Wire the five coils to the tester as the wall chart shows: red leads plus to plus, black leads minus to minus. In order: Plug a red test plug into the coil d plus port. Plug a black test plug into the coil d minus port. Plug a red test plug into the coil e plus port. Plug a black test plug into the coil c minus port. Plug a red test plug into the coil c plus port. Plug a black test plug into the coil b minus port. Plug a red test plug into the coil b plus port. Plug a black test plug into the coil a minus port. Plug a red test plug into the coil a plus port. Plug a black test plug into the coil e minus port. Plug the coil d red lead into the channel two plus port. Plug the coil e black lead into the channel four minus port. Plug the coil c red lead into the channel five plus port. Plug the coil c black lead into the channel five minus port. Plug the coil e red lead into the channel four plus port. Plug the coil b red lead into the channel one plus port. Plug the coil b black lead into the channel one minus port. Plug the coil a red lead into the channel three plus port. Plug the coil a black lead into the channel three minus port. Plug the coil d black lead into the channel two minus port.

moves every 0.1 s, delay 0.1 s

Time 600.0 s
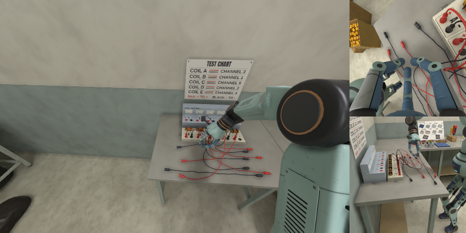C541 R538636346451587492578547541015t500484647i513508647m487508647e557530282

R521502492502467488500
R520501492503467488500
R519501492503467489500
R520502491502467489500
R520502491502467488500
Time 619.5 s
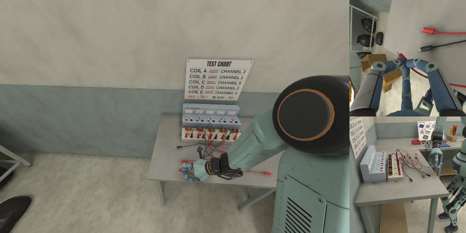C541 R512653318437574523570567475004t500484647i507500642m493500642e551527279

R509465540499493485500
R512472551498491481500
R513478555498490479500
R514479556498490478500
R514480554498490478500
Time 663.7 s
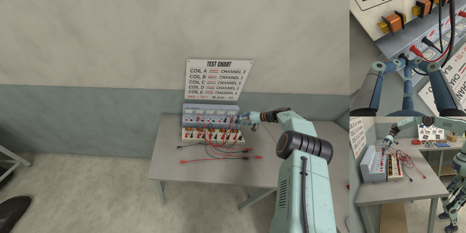C541 R618646407451565557457424549005t500485646i508505643m493505643e600584303

hold
R498508501t500499501i506503504m493502504
R497504502i507503505m491503505
R497501503i509503505m490503505
R497495504i506503503m493502503
R498494502i502501500m498501500
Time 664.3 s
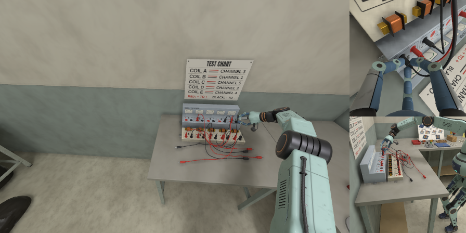C541 R617646407450566556457425550016t500484647i514508647m486508647e599584303

Ri499500499m502499499
Rt500503499i498499499
Rt500504499i498499499
R500499500
Rt500505498
R500498500
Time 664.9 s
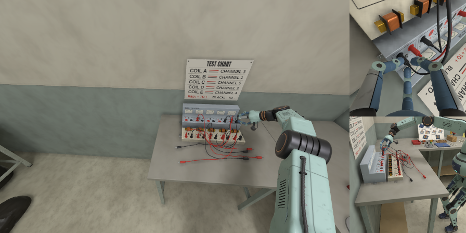C541 R617645407451567556457425551017t500482648i514508647m486508647e599583303

R502492497t500505498
R505485494
R509478491t500502499
R510473489t500498501
R509465488
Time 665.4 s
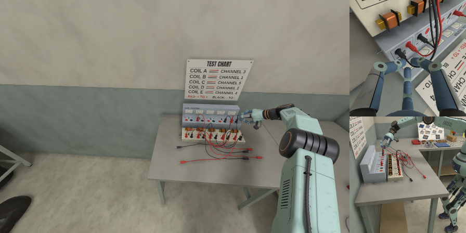C541 R619639405451566556457425550013t500488646i514508647m486507647e600579301

R505461488498502500500
R490467484491511500500t500499500
R473480478483519499500t500499500
R462490475480523498500
R460497475479525498500
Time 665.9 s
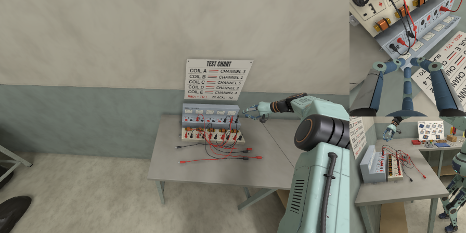C541 R616623396459573555466432565015t500485646i514508647m486508647e592556294

R461500475478525499500
R461501476478525499500
R461501477478525499500
R461501478478525499500
R461501478478525499500
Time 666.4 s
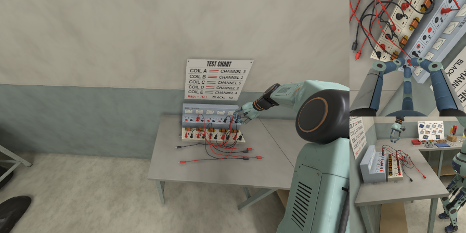C541 R596623382483592536504464593015t500485647i514508647m486508647e572536286

R460502477477525499500
R460503477477525501500
R459506477478526503500
R458512475480526506500
R457516473482526509500
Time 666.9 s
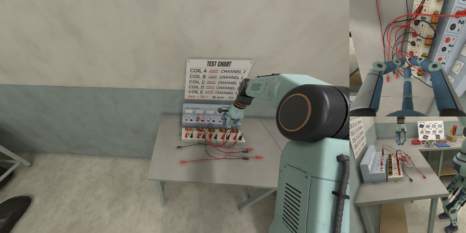C541 R574624369491600503549502587015t500485647i514508647m486508647e562534287

R456521471484526513500
R456524471486526516500
R456527470488527518500
R457527470490526519500
R457528470490526519500
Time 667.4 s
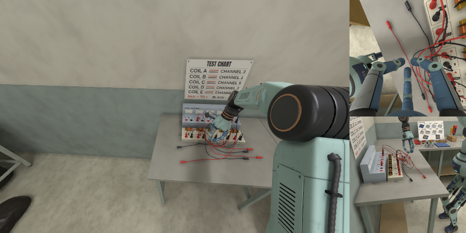C541 R552634355468594487577534554015t500485647i514508647m486508647e559534288

R457529471490526518500
R460530474491523516500
R465531479493519513500
R474532487496512509500
R483532494
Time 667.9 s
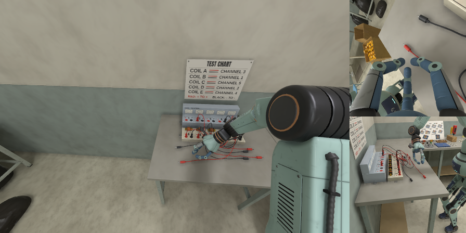C541 R527651339435576495575565507015t500485647i514508647m486508647e558536289

R489526499
R492519500
R496510500
R499504500
hold
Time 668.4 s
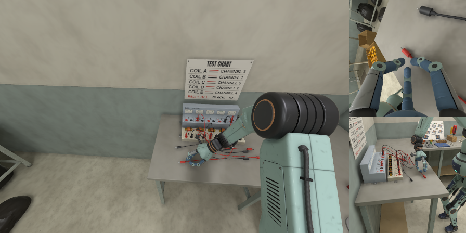C541 R521663338432573497573568503015t500485647i514508647m486508647e557542296

hold
hold
R496504502
R491508504500498500500
R489511504
R490511502500498500500
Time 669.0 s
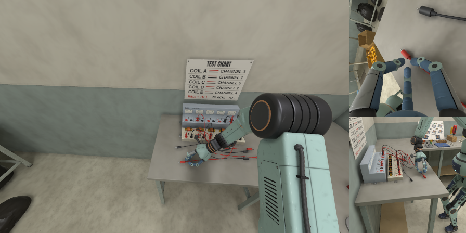C541 R519665339432573496573568504015t500485647i514508647m486508647e556544298

R492509501
R493507500
hold
hold
Rm500501500
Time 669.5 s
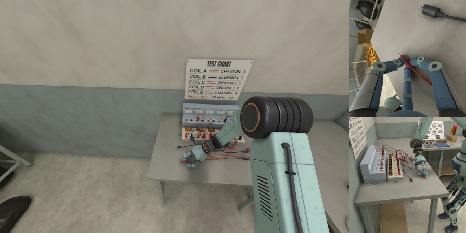C541 R515669339432573495573568506014t500485647i513507646m487507646e554547300

hold
Ri490495498m510495498
Ri484491490m516491490
Rm515492490
Ri489496492m511496492
Ri490500495m510500495
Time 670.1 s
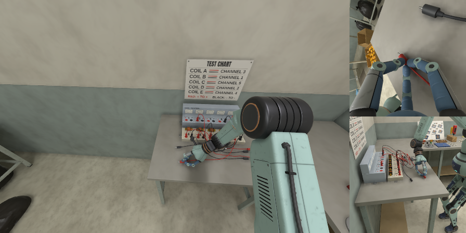C541 R515669339432573495573568506004t500484647i507501643m493501643e554547300

Rm510501495
hold
Ri490500495
hold
hold
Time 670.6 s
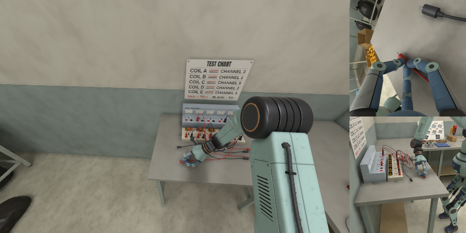C541 R515669339432573495573568506004t500485646i507502643m493502643e554547300

hold
hold
hold
hold
R500491500
R500480500
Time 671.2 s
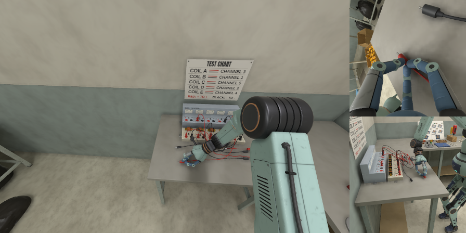C541 R515669339432573495573568506004t500485646i507502643m493502643e554547300

R500468501
R501460502500500499500
R507455509501499495500
R515457517502498490500
R524464527503497484500
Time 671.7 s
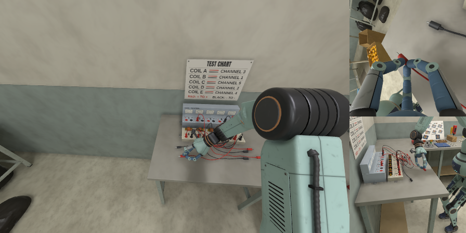C541 R516651341435575495575566506004t500485646i507502643m493502643e553536290

R530473534503496480500
R533477539504495478500
R535478540504495476500
R535479540504496475500
R535480540505496475500
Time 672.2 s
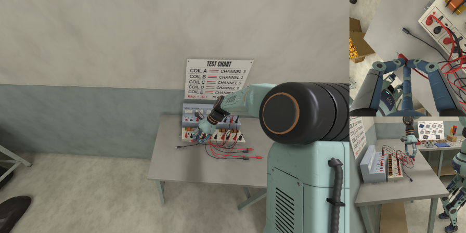C541 R533636358466594497593534516004t500485646i507502643m493502643e552532286

R535480540505495475500
R535482540505495476500
R535486541505495475500
R535490540506495475500
R535495539507495475500
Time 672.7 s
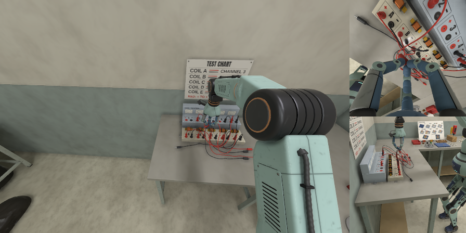C541 R554626379510599503596489524004t500485646i507502643m493502643e549540294

R535499539508495475500
R535503538509495475500
R535505538509494475500
R532510536508494477500
R528516532507495479500
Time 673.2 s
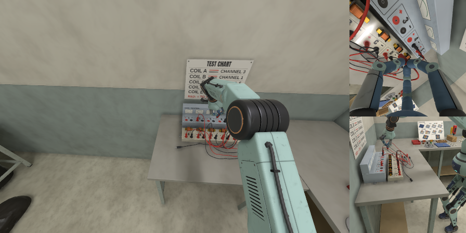C541 R575624400551584519579445527004t500485646i507502643m493502643e547552304

R518524521505497486500
R508531509502498493500
R502530502501499497500
R500523500
R500513500
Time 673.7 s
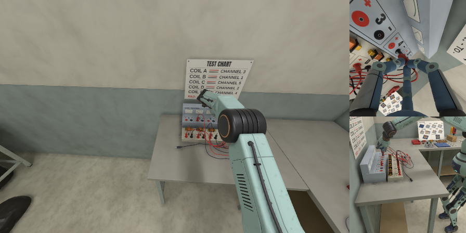C541 R584635410567570526565428526004t500485646i507502643m493502643e546564311

hold
R500501500
hold
hold
hold
R501505500500500499500
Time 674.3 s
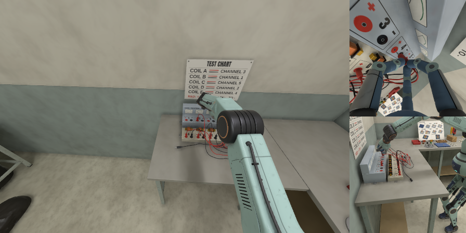C541 R584638410567569527564428526004t500485646i507502643m493502643e546566312

R501509500500500498500
R501510500
R500508500
R498506499
R497506498
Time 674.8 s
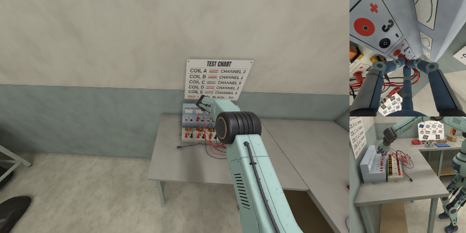C541 R585642410568568527563427526004t500485646i507503643m493503643e546568312

Rm510498494
R499503500i490496494
Rm510496494
hold
hold
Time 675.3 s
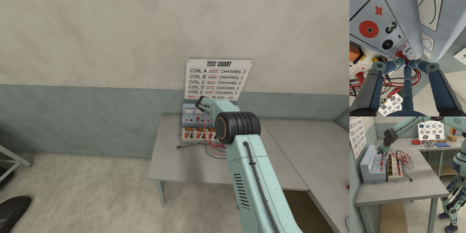C541 R584643410568568527563426526005t500485646i507505643m493504643e545568313

R499505500
R498508499
R498510499
R499511499
R499513499
R499514500
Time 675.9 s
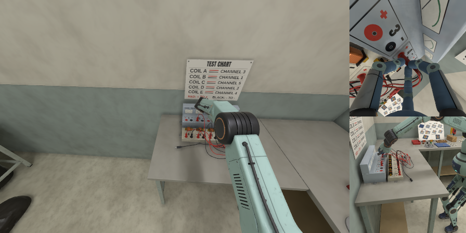C541 R583645410568567527563426525007t500485647i507507644m493506644e545569313

R500512500
R501511499m510492493
hold
Rm510492493
hold
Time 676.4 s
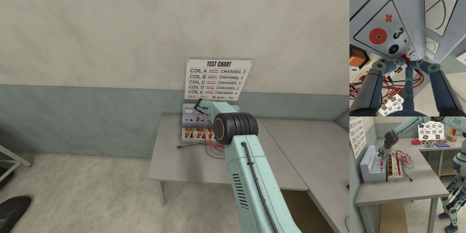C541 R582646410569567528562426525010t500484647i507509644m492509644e544569314

hold
R503506501i507500503m494499503
R504502501i508500504m492499504
R505499501i510500504m491499504
R504495501i507499502
R501495500i502499500m499500500
R500497500i498499499m502500499
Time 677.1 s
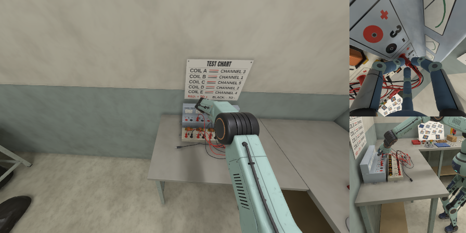C541 R584646409568568527563427526018t500484647i516508648m484507648e545569313

Ri497500499
Rm502500499
hold
hold
R496492498
R491484497
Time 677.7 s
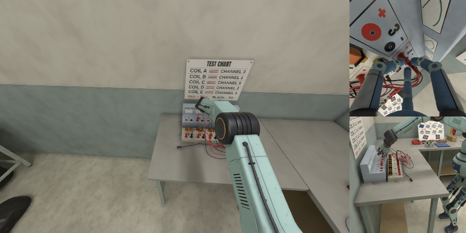C541 R584645410568568527563427526016t500484647i514508647m486507647e545569313

R488477495
R487473494
R487464495499500500500
R490461494498497501500
R499467487492489503500
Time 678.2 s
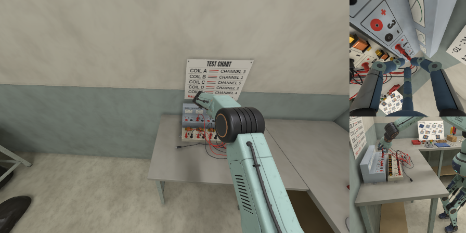C541 R578632407568568527563427526015t500484647i514508647m486507647e543561309

R509478481486480505500
R516490478483475507500
R518497478483474508500
R518500479482474508500
R518500479482474508500
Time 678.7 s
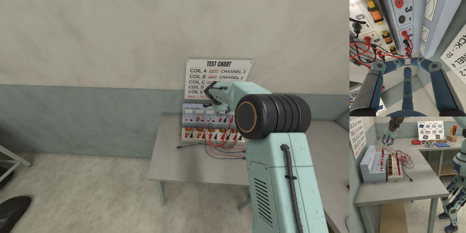C541 R581622398550581531553443563015t500484647i514508647m486507647e550543297

R519501479482473508500
R519501480482473508500
R519501480481473508500
R518501480481473508500
R517502480481473507500
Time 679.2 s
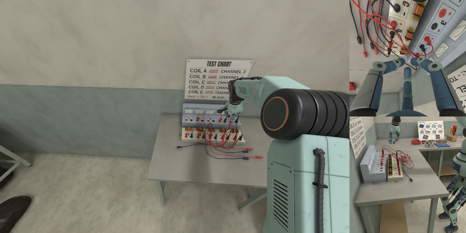C541 R590623386524595519519476595015t500484647i514508647m486507647e560539292

R518503480482473507500
R518506479482473505500
R519509477481472502500
R518512476482472497500
R518516476484471493500
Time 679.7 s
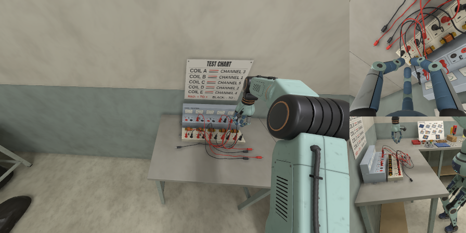C541 R599625374510599494470509595015t500484647i514508647m486507647e568545296

R518520475486472489500
R518523474487472487500
R517524474488472486500
R517524474489472485500
R517524473489472484500
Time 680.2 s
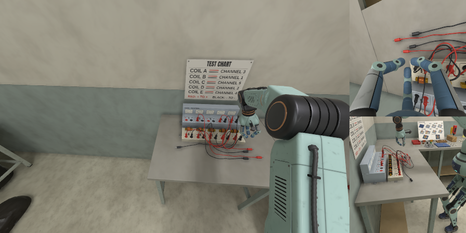C541 R610636359535591479432540562015t500484647i514508647m486508647e566544296

R517524473489473485500
R517528476490475487500
R516532481492479489500
R513533488495487493500
R509531495498494497500
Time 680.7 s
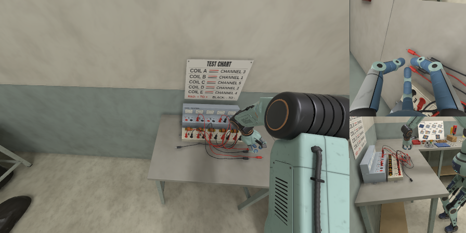C541 R621650346564575486427566517015t500484647i514508647m486508647e564542295

R507526499
R505520500
R503512500
hold
hold
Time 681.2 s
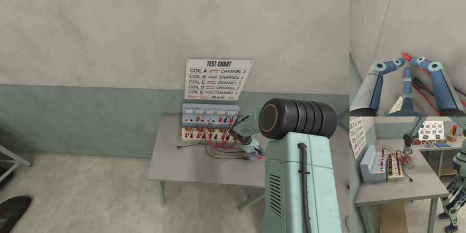C541 R624662345567573488428568512015t500484647i514508647m486508647e567549300

hold
hold
R503505499
R506511499
R507513500
R506512500
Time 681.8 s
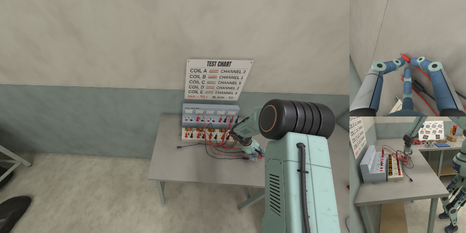C541 R626664345567573488428568512015t500484647i514508647m486508647e568551301

R506510500
R505508500
R503505500
hold
Rm500502501
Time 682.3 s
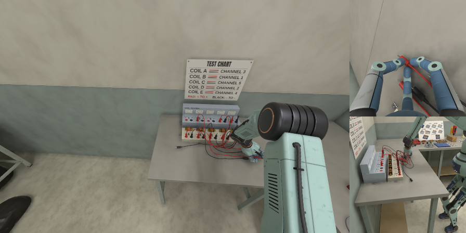C541 R628669345567573488428568512014t500484647i513506646m487506646e570554303

Ri500502501
Ri490496498m509496498
Ri483492490m516492490
Ri486493491
Ri488496492
Ri489499494m512498494
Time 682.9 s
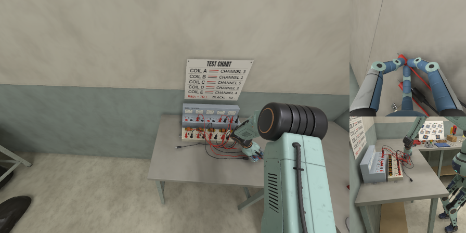C541 R628669345567573489428568512007t500483647i508501644m491502644e570554303

Rt500502499
Rm511499494
hold
hold
hold
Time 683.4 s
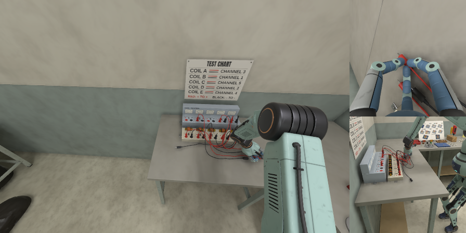C541 R629669345567573489428568512007t500484647i508502644m491502644e570554303

Ri484494489m516494489
hold
hold
hold
hold
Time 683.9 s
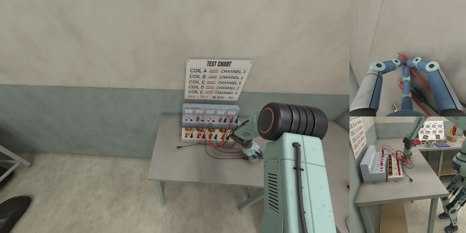C541 R628669345567573489428568512007t500483647i508501643m491501643e570554303

Rt500503499
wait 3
R500490500
R500479500
R500467500
R498459502501501501500
R490455508501501505500
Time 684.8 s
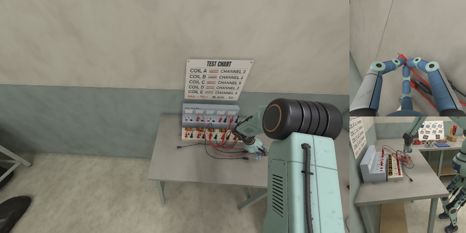C541 R628658345567573489428568512007t500483647i508501643m491501643e569549299

R480457514502502510500
R469465522503502515500
R460473528504503520500
R456478531505503522500
R455479531505503523500
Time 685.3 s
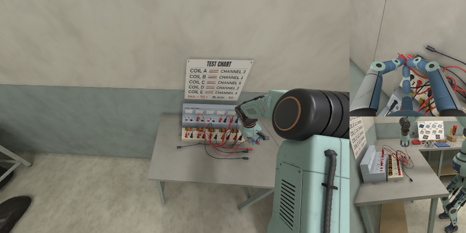C541 R613640355546588491414547519007t500483647i508501643m491501643e565538291

R455480531505503523500
R455481531505503523500
R455482531506503524500
R455482531506503524500
R455484531505503523500
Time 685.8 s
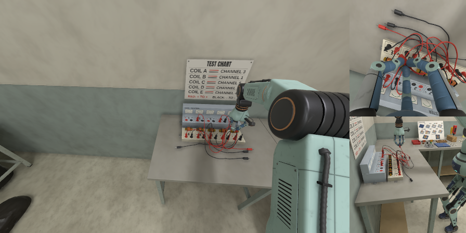C541 R587629372506600500404506527007t500483647i508501643m491501643e564539292

R454488531505503521500
R454493531506502520500
R454496530506502519500
R455500530505503518500
R455502530505503517500
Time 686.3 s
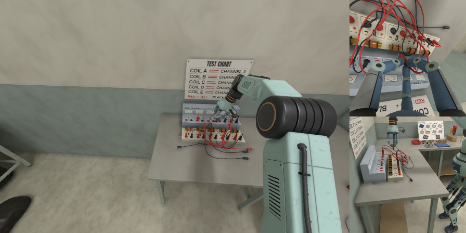C541 R562624389471595510409469529007t500483647i509500643m491501643e563546299

R455503530506502516500
R456503529506502516500
R456504529506503516500
R456505529506503516500
R457509528505503516500
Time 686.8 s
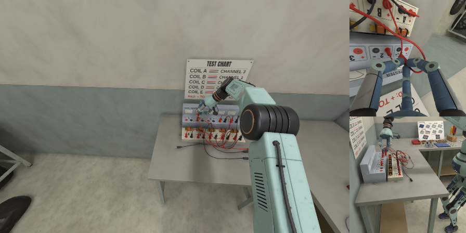C541 R538624405446582521423442528007t500483647i509500643m491501643e560558307

R462514526505502514500
R475523517503502510500
R487530508502501505500
R496529503
R499523501
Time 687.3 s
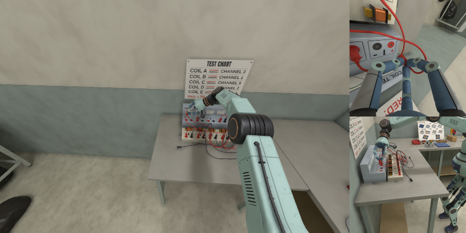C541 R523633415434570526435429526007t500483647i509500643m491501643e557571313

R500514500
R500505500
hold
hold
hold
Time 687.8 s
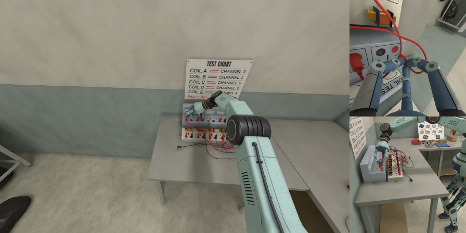C541 R523639415434570527435428526007t500483647i509500643m491501643e557574314

R499502500497500497500
R499505499495500495500
R498508499496500495500
R498508500497500497500
R499507500
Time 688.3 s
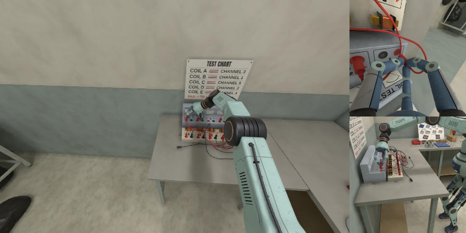C541 R523641415438575523431434530007t500483647i509500643m491501643e556576315

R500508500
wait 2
R500503500
hold
R500502500
R500498500
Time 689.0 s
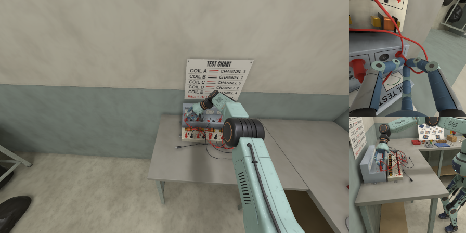C541 R523643415438575523431434530007t500483647i509500643m491501643e555578316

R500494500
R500490500
R500488500
R501486500
R502485500
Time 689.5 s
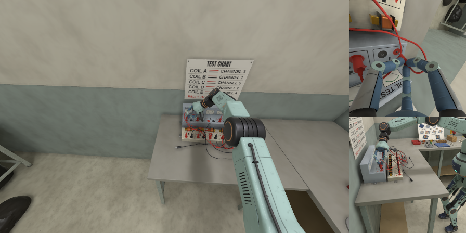C541 R523639415438575522431434530007t500483647i509500643m491501643e555577315

R503484500
R504484500
R503485499
R503487500
R502492500
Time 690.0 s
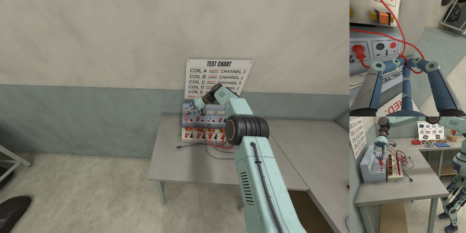C541 R524631414438575522431434530007t500483647i509500643m491501643e556574314

hold
hold
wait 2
R501495499
R503489498
R504485498
